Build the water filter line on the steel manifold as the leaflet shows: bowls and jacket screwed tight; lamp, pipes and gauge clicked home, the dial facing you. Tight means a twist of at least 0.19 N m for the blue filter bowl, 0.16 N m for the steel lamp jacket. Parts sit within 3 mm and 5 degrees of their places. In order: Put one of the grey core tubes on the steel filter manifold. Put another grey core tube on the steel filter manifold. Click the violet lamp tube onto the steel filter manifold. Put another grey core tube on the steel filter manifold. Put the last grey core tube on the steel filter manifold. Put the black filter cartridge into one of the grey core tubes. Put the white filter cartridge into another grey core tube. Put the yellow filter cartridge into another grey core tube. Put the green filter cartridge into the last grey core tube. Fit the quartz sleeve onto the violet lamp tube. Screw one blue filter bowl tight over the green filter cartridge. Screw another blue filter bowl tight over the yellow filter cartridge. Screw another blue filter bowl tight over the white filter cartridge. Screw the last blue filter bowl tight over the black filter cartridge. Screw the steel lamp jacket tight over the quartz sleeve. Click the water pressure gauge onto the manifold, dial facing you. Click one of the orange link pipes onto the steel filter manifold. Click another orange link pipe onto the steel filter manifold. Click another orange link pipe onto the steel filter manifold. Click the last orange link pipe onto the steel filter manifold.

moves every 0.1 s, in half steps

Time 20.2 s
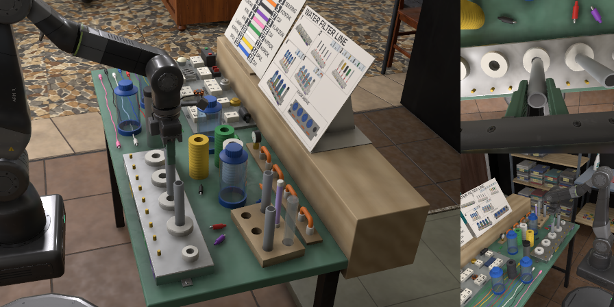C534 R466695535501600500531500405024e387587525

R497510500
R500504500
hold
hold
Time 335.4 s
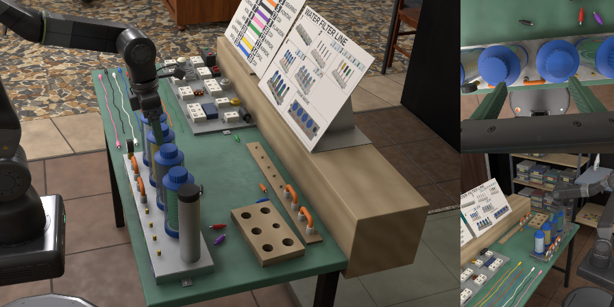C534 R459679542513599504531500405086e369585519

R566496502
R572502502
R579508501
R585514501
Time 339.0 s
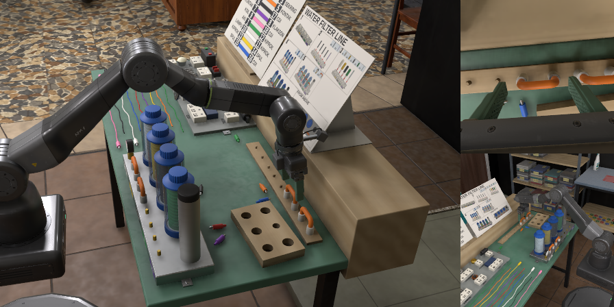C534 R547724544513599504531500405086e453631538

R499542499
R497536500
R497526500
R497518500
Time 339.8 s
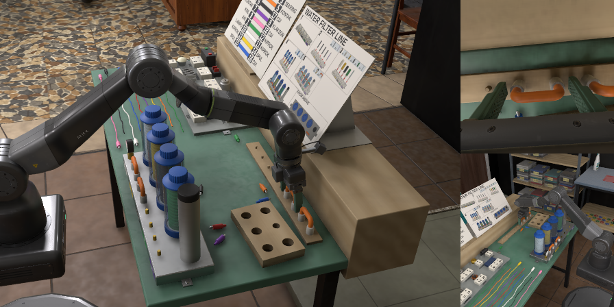C534 R547732544513599504531500405086e455634539

hold
hold
hold
hold
hold
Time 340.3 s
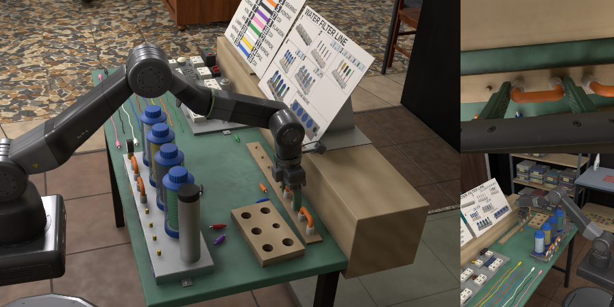C534 R547732544513599504531500405072e455634539

R497498500501500499492
hold
hold
hold
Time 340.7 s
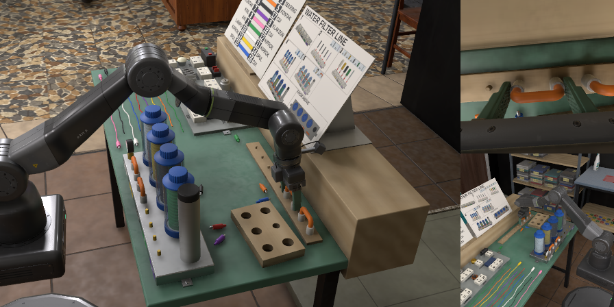C534 R547732544514599505531500405072e455634539

R499484499500502500490
R499468499
R496450498500500500500
R492440500
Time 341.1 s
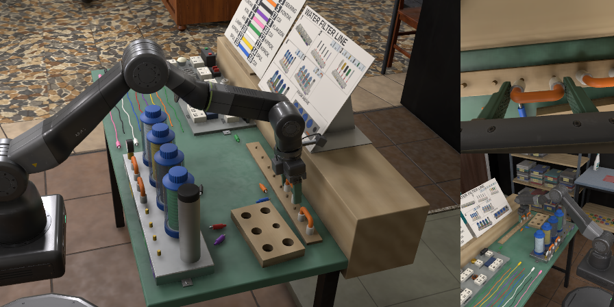C534 R547724544514599505530500405072e453631538

R486436497
R479440495
R471442492
R465442491
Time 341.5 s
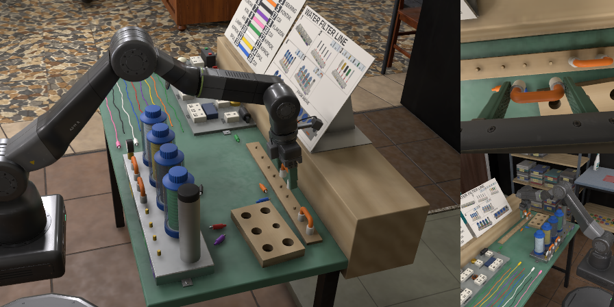C534 R542711543514599505530500405072e447623537

R457444488
R450444486
R443446485
R436450483
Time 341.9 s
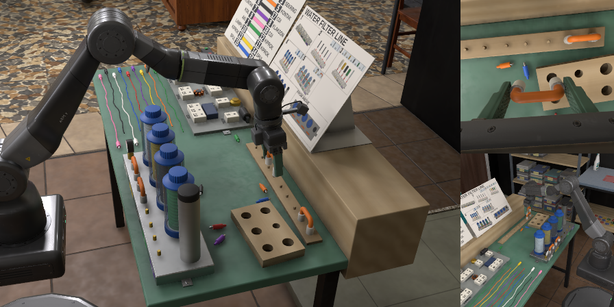C534 R531700539514599505531500405072e436612534

R430452480
R425454479
R418456478
R413458476
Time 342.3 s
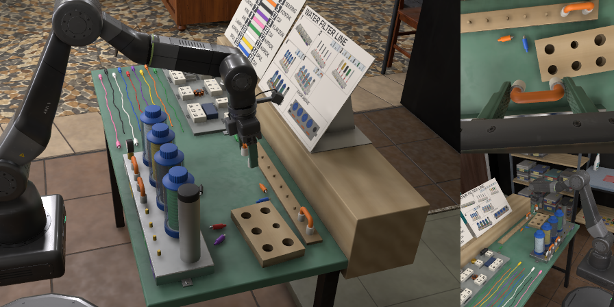C534 R514690534514599505531500405072e421600530

R408460476
R404460474
R402460473
R402462473
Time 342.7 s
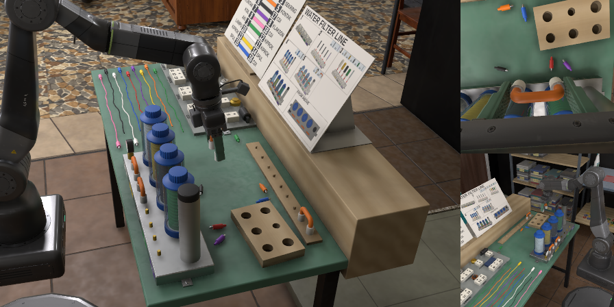C534 R493681528514599505530500405072e401590525

R405468476
R409474477
R416482476499498501500
R423488478
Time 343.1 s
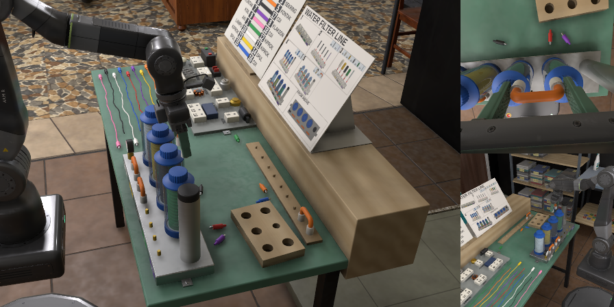C534 R474677523514599505531500405072e381586521

R432496481
R439504483
R446512485
R454518488
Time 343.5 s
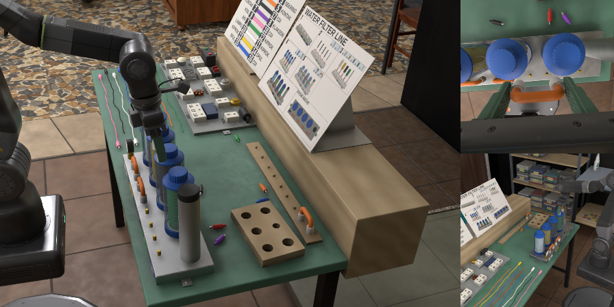C534 R461678519514599504531500405072e368585518

R462524491
R469530493
R475540493
R480548493
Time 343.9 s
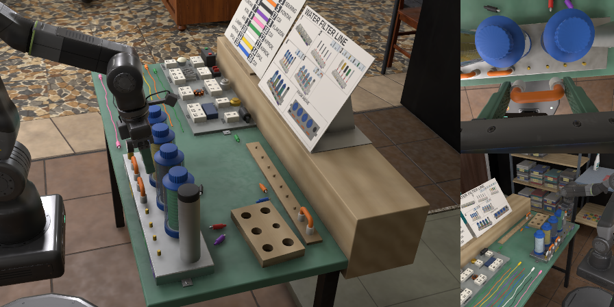C534 R454686517514599504531500405072e364585518

R489556497
R493564498
R497576500
R499584501
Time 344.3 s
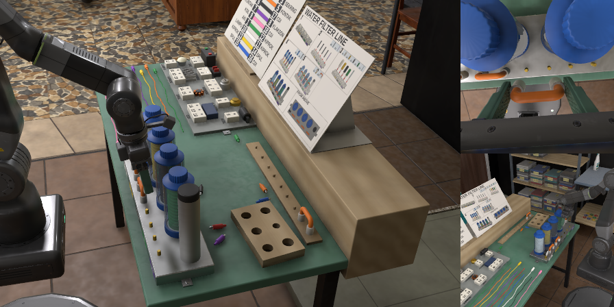C534 R453702517514599504531500405072e372585519

R500582500
R499572499
R497560500
R499548501
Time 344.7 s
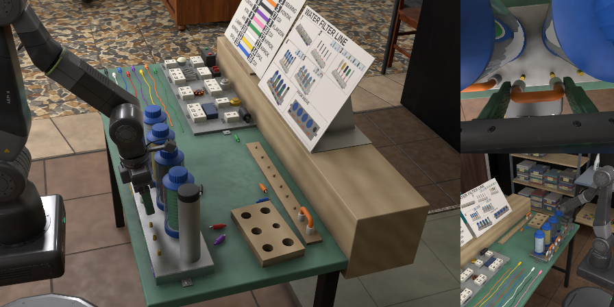C534 R453717517514599504531500405072e386587521

R500534500
R500522500
R497510500
R499502501
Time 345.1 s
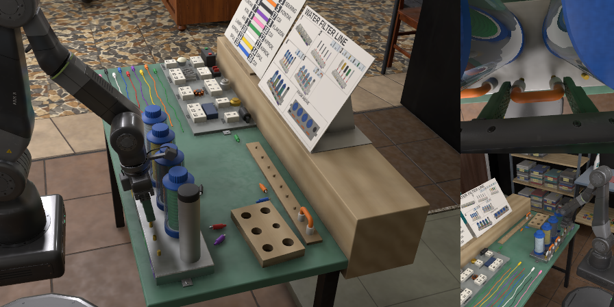C534 R453721517514599504531500405072e392588522

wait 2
R499500499
hold
R500502500
R500508500
R501514499
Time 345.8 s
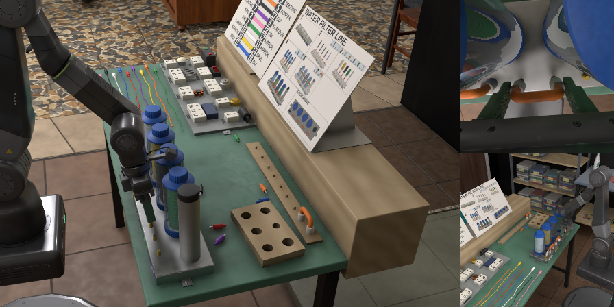C534 R453722517514599504531500405072e393588522

R501516499
R500516500
R499516501
R500518500
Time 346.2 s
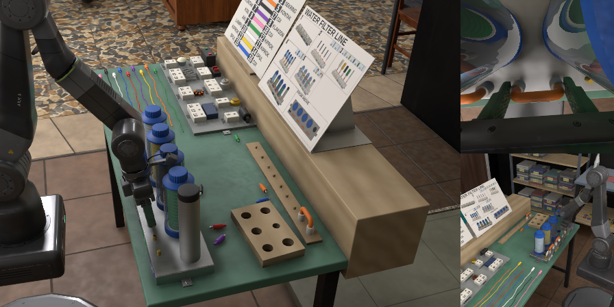C534 R453726517514599504531500405072e397589523

R500516500
R499516499
R499520499
R499524499
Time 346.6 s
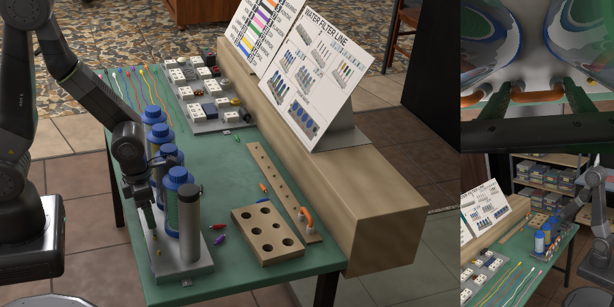C534 R453727517514599505531500405072e399590523

hold
hold
hold
R499512499
R499504499
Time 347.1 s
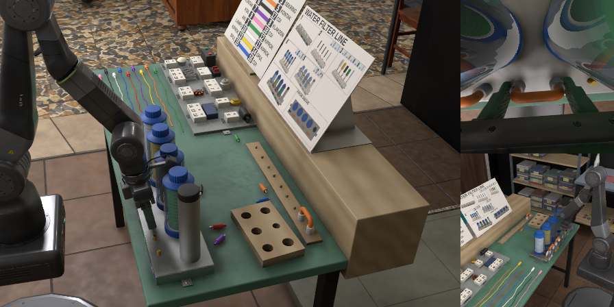C534 R453727517515599505531500405072e399590523

R499498499
R499494499
hold
hold
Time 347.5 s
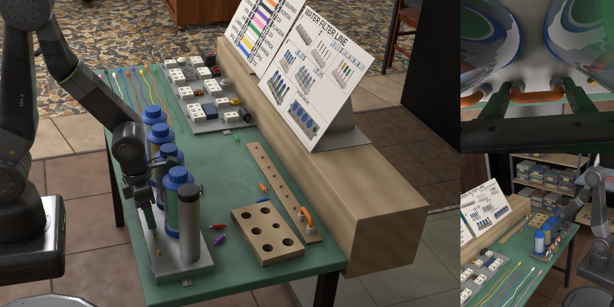C534 R453727517514599505531500405072e399590523

R499494499499500501511
hold
hold
R499494499500500500500
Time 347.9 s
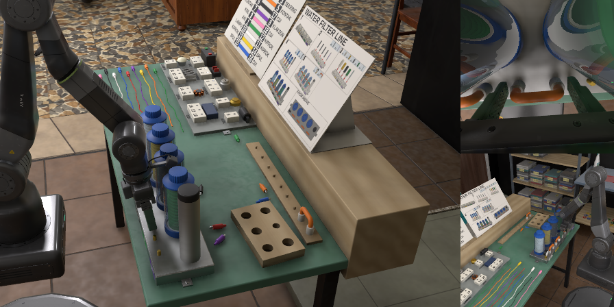C534 R453727517513599504531500405083e399590523

hold
hold
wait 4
R500502500
hold
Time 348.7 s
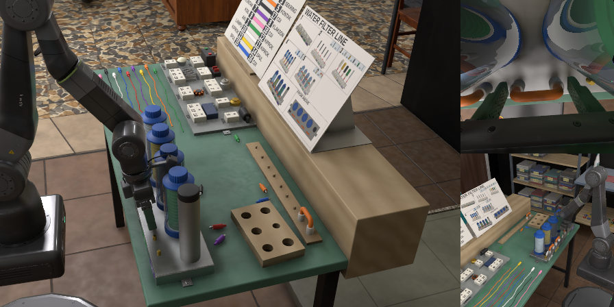C534 R453727517513599504531500405083e398590523

hold
hold
R499484501
R499466501
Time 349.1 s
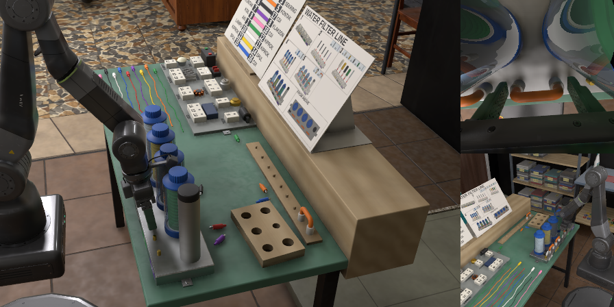C534 R454726517513599504531500405083e397589523

R500442500
R499426499500500500503
R497410500
R499402501
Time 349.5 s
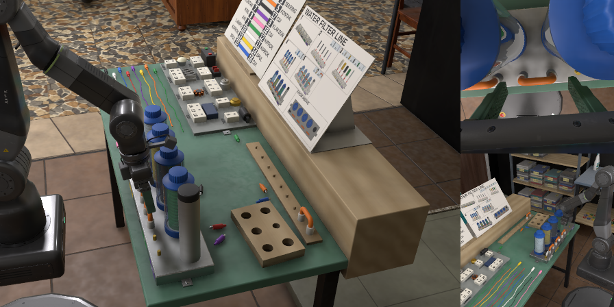C534 R453710517514599504531500405086e381586521

R501406501
R503418500
R508432500
R514442501
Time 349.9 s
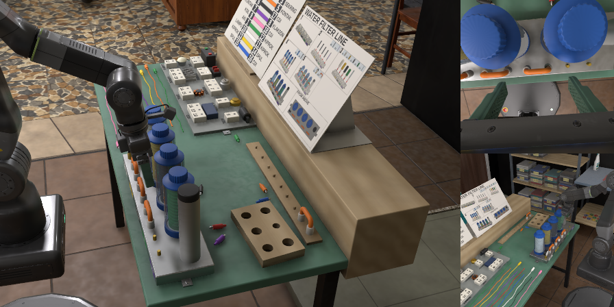C534 R454692517514599504531500405086e368585518

R523452501
R530458500
R538466500
R544472501
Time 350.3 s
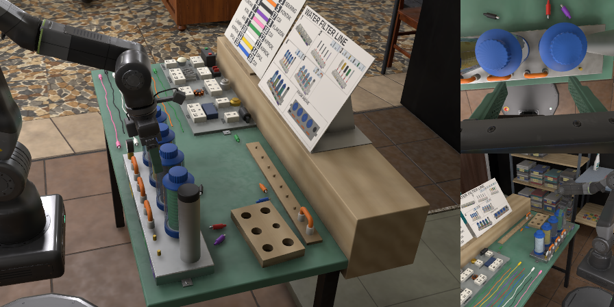C534 R460682517513599504531500405086e369585519

R552480501
R561486501
R568494503
R573500503
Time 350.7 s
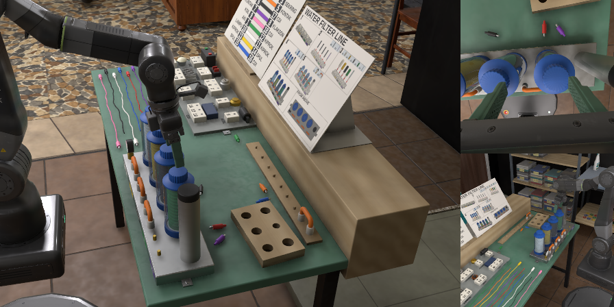C534 R474679518513599504531500405086e380586520

R581508502
R591514501
R599520502501502499500
R603526503
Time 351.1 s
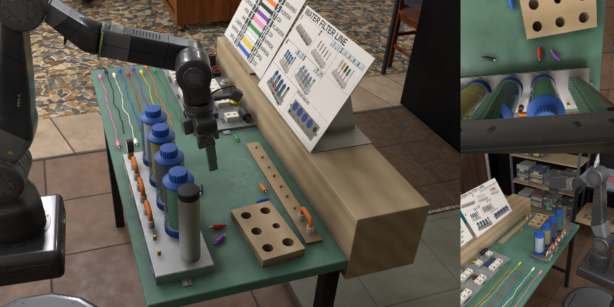C534 R494682518513599505531500405086e400590522

R605530502
R605530502
R603530503
R603530503
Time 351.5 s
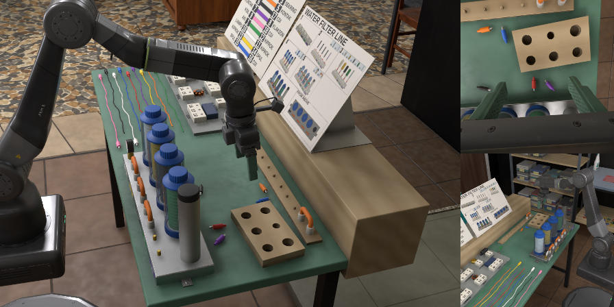C534 R517689519513599505531501405086e422600524

R599532502
R592532503
R582532504
R572536502
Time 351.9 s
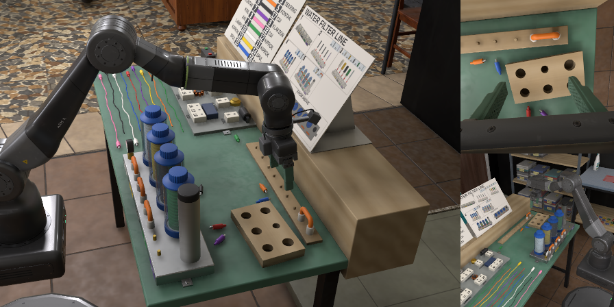C534 R538696520513599505531501405086e441615525

R562540500
R555542501
R545546502
R534548502
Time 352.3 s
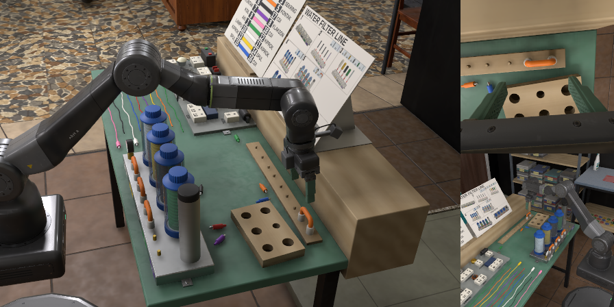C534 R551706520513599505531501405086e453628526

R523548501
R514544501
R507536502
R503522500
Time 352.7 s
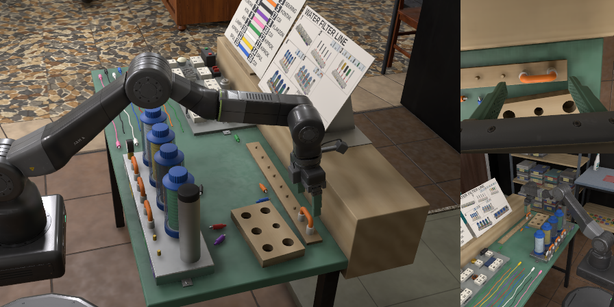C534 R555716520513599505531501405086e457634526

R499510501
R497502500
hold
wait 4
R497496503
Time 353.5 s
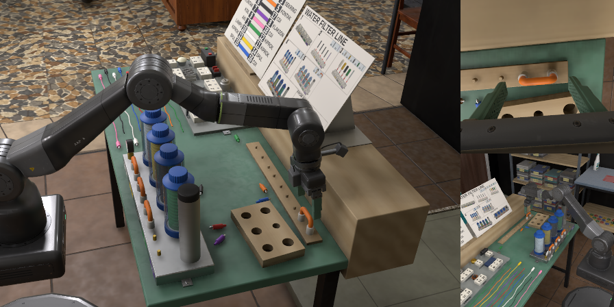C534 R555717520514599505531500405086e458635526

hold
R497498500
hold
R497500500
